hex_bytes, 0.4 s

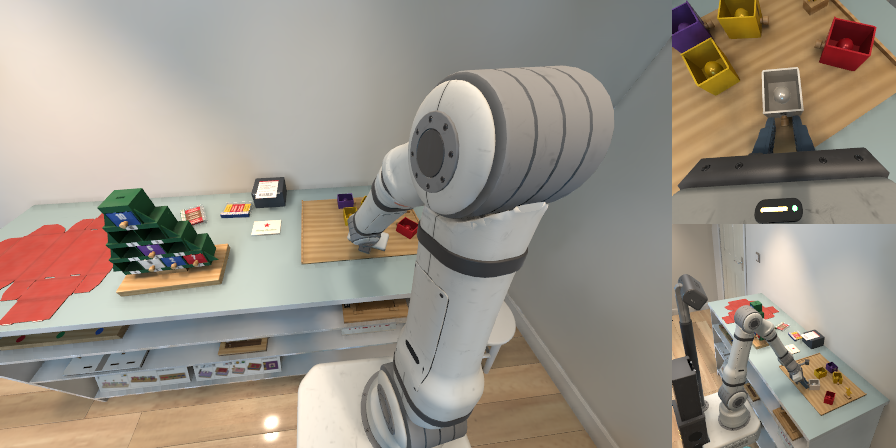R 115 560 493, 22 82 53, 93 0 -38, 24. Base. Camera 584, 0 69 72, 100 0 0

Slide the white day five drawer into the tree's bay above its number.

800800800800800800FF0800800800
